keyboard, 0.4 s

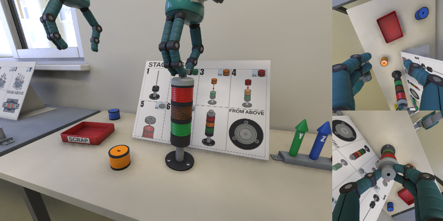R 38 9 315, 0 100 0, -73 0 -69, 21, tips 0 -20 145, 12 19 146, -12 19 147. L -232 -49 400, 0 100 0, 58 0 81, 64, tips 0 41 146, 12 -40 146, -12 -40 146. Base. Head 17 19. Camera 255, 0 32 95, 100 0 0

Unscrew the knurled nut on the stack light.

R> a2 q51 x15
